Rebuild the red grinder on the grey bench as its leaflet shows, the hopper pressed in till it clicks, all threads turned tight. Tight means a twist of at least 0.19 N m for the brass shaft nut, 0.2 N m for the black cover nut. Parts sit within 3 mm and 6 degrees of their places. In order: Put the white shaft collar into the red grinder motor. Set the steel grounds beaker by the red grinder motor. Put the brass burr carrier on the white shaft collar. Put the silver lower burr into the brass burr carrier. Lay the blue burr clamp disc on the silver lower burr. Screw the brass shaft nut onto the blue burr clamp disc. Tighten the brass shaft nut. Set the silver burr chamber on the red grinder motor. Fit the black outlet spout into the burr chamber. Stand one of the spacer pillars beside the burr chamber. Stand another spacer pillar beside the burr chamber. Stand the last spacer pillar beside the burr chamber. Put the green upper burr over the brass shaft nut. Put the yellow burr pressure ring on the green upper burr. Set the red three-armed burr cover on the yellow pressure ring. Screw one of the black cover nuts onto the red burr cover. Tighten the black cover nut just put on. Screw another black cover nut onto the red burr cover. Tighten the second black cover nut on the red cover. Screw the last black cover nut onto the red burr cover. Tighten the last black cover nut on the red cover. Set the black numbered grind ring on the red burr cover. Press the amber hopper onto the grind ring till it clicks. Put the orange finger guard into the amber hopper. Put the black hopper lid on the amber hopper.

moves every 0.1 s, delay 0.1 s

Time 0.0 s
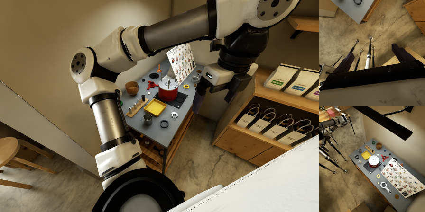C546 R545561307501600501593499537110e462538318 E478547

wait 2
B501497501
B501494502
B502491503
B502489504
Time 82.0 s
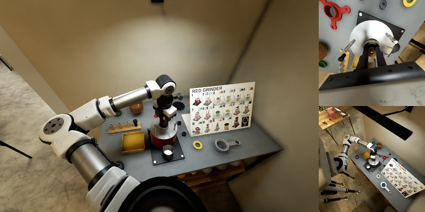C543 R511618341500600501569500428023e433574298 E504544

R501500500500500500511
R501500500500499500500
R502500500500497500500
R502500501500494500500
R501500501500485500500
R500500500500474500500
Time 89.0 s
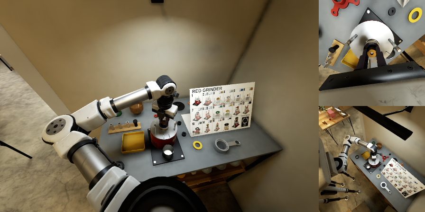C543 R511618342500600501584500445023e433576299 E504544

hold
R501500500500502500500
hold
R501500500500499500511
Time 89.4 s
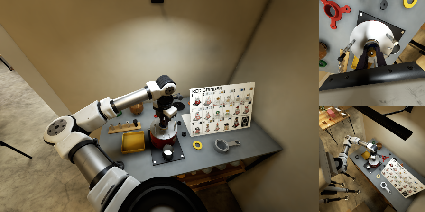C543 R511618342500600501571500429023e433577299 E504544

hold
hold
R501500500500497499500
R501500500500493500500
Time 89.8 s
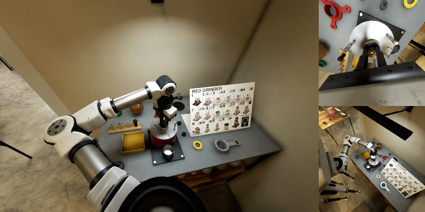C543 R511618342500600501571500430031e433577299 E504544

R500500500500485500500
R500500500500475500500
R500500499500461500500
R500500499500450500500
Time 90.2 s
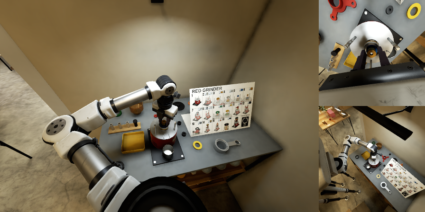C543 R511618342500600501592500461034e433575298 E504544

R500500500500445500500
R500500500500444500500
R500500500500444500500
R500500500500444499500
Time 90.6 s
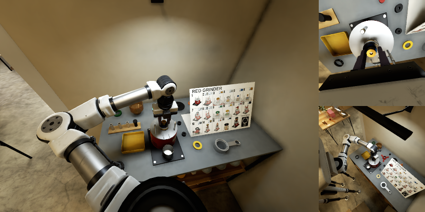C543 R511618341500600501592500540034e433570298 E504544

R500500500500444499500
R499500500499444500500
R500500500499444500500e500493499
R500500500500444500500
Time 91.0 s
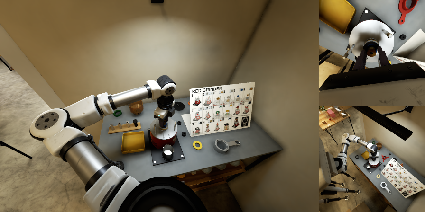C543 R511618341500600500534499594034e433566297 E504544

R500500500500444500500
R499500500500444500500
R500499500500444500500
R500500500500444500500
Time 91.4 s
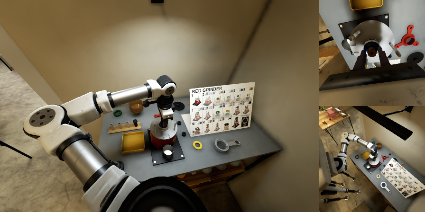C543 R511618342500600501464499593034e433563296 E504544

R500500500500444500500
R500500500500444500500
R500500500500444500500
R499500500500444500500
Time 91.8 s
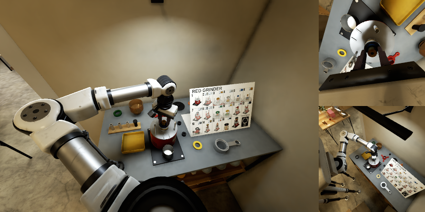C543 R511618341500600501404500527034e434554295 E504544

R500500500500444500500
R500499500500444500500e503486497
R500500500500444500500e500497499
R500500500500444500500e498504500
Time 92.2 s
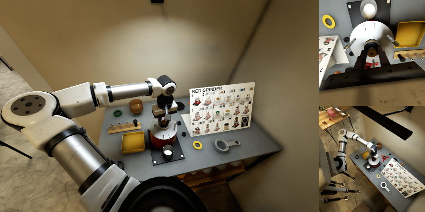C543 R511618341500600501415501448034e435550293 E504544

R500500500500444500500
R500500501500445500500e499502500
R500500500500445500500e500503501
R500500500500448500500
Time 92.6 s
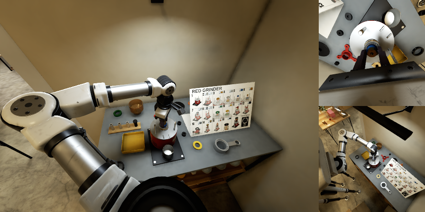C543 R511618342501600501469501405034e435550293 E504544

R500500500500466500500
hold
hold
R500500500500500500500
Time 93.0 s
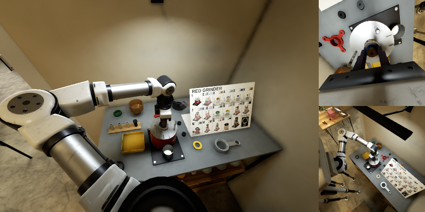C543 R511618341500600501509501400034e436548293 E504544

hold
hold
R500500500500501500486
hold
R500500500500503500500
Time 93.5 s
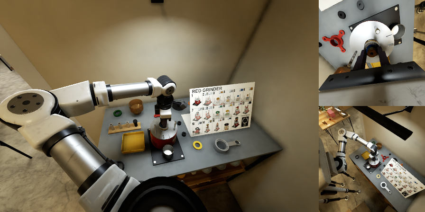C543 R511618341500600501508501400028e436548293 E504544

R500500500500506500500
R500500500500514500500
R500500500500525500500
R500500500500539500496e496515503
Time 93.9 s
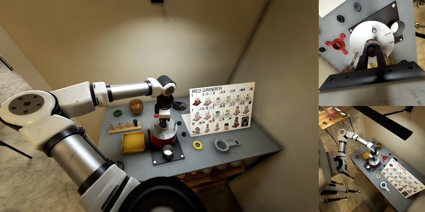C543 R511618342500600501487501401023e435549293 E504544

R500500500500550500500
R500500500500555500500
R501500500500556500500
R501500500500556500500
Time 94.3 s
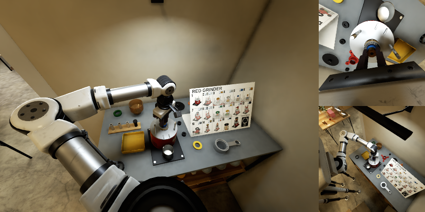C543 R511618341500600501422501437023e434556295 E504544

R501500500500556500500
R501500500500556500500e497517503
R501500500500556500500
R501500500500556499500
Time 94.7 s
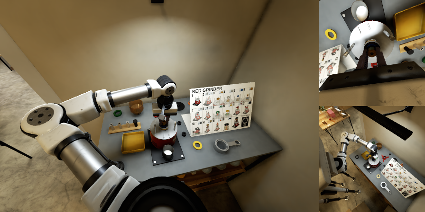C543 R511618341500600501401500514023e433563296 E504544

R501500500500556499500
R501500500500557500500
R501500500500557500500
R502500500500556499500
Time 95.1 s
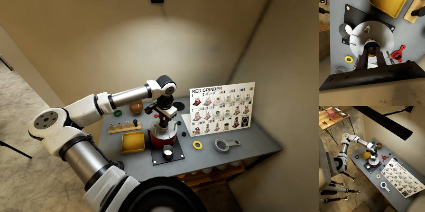C543 R511618342500600501443499582023e433567297 E504544

R502500500500556499500
R502500500500556499500
R502500500500556499500
R502500500500556499500e500514502
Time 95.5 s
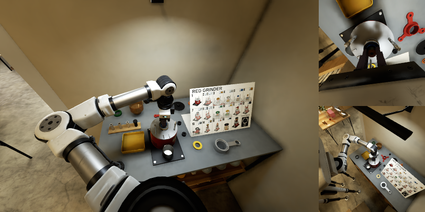C543 R511618342500600501521499598023e433571298 E504544

R502500500500557499500
R502500500500557500500e499500500
R502500500500556500500e500489499
R502500500500556500500
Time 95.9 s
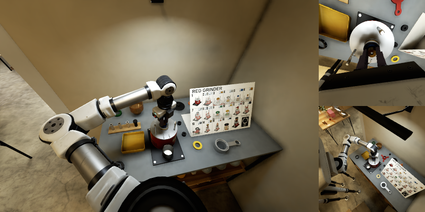C543 R511618342500600501586499551023e433572298 E504544

R502500500500556500500
R502500500500556499500
R502500500500556499500
R502500500500557500500
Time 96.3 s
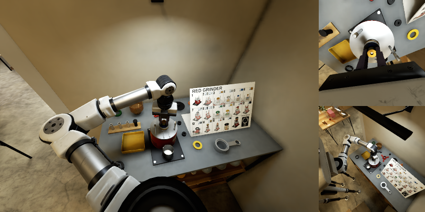C543 R511618342500600501598500482023e433574298 E504544

R502500500500553500500
R502500500500533500500
R502500500500513499500
hold
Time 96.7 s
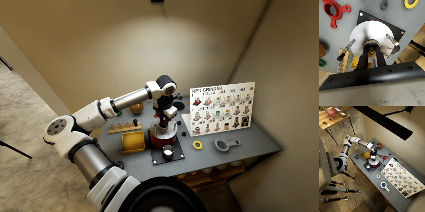C543 R511618342500600501570501429023e433577299 E504544

hold
R500500500500500500500
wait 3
R501500500500499500511
R502500500500498500500
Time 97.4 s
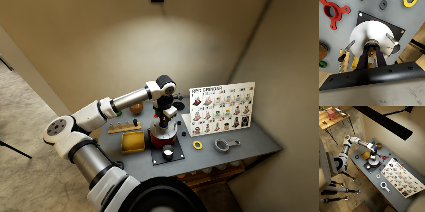C543 R511618342500600501570501429023e433577299 E504544

R502500500500496499500
R501500500500494499500
R501500500500486500500
R500500500500475500500
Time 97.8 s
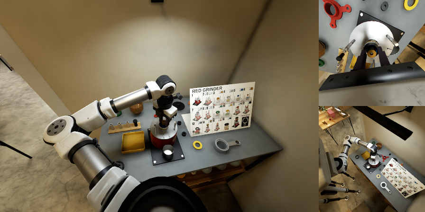C543 R511618342500600501578500437034e433576299 E504544

R500500500500461500500
R500500500500450500500
R500500500500445500500
R500500499500444500500
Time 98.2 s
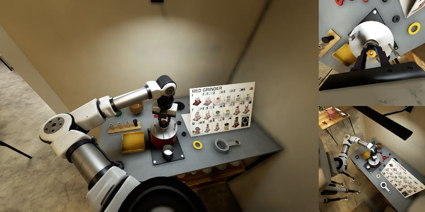C543 R511618342500600501599500488034e433574298 E504544

R500500499500444500500
R500500500500444499500e500493498
R500500501500444499500
R499500500499443500500
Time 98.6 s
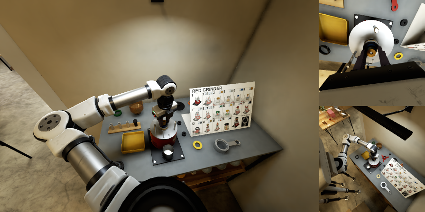C543 R511618342501600501569499572034e433569297 E504544

R500500500499443500500
R500500500500444500500
R500500500500444500500
R499500500500444500500e500489497
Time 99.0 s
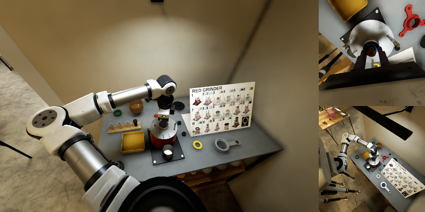C543 R511618342500600501494499600034e433563296 E504544

R500500500500444500500
R500500500500444500500
R500500500500444500500
R499500500500444500500
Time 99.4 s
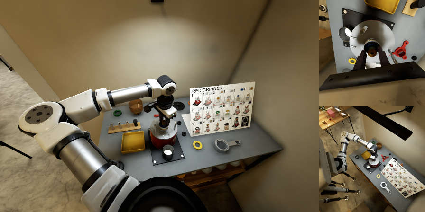C543 R511618342500600501423500564034e434558295 E504544

R500499500500444500500e500488496
R500499500500444500500
R500500500500444500500
R500500500500444500500
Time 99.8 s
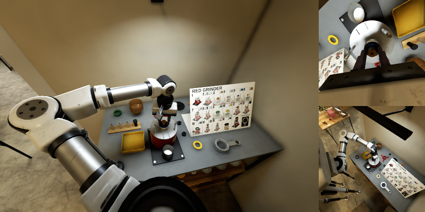C543 R511618342500600501401500487034e435551294 E504544

R500500500500444500500e501494498
R500500500500444500500e499502500
R500500500500443500500
R500500500500444500500e499502500
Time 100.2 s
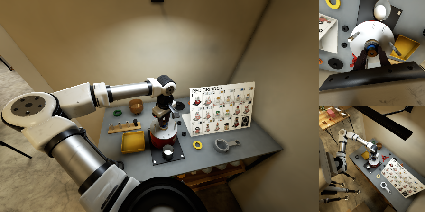C543 R511618342500600501434501425034e435550293 E504544

R500500500500444500500e499504501
R500500500500448500500
R500500500500466500500
hold
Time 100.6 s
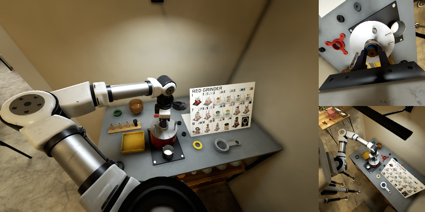C543 R511618342500600501505501400034e435549293 E504544

hold
hold
R500500500500501500486
hold
R500500500500502500500
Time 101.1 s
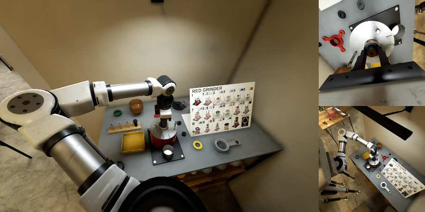C543 R511618342500600501509501400034e436548293 E504544

R500500500500506500500
R500500500500515500500
R500500500500525500500
R500500500500539500500
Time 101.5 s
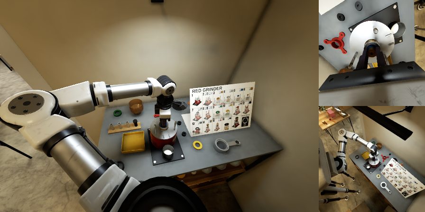C543 R511618342500600501498501400023e435548293 E504544

R500500500500550500496e496518504
R500500500500555500500
R501500500500556500500
R501500500500556500500
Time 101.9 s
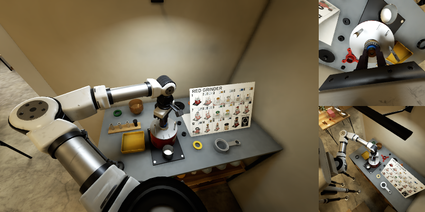C543 R511618341500600501437501422023e434555294 E504544

R501500500500556500500
R501500500500556500500
R501500500500556500500e498516503
R501500500500557499500
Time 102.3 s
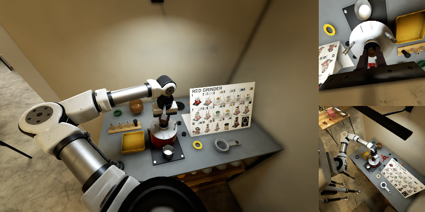C543 R511618341500600501400500503023e433562296 E504544

R501500500500557499500
R501500500500556500500
R502500500500556500500
R502500500500556499500
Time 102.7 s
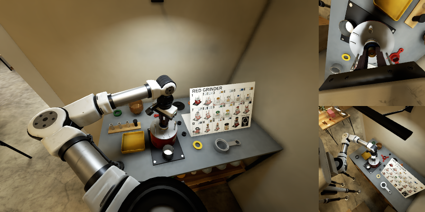C543 R511618341500600501434499576023e433567297 E504544

R502500500500556499500
R502500500500556499500
R502500500500557499500
R502500500500557499500
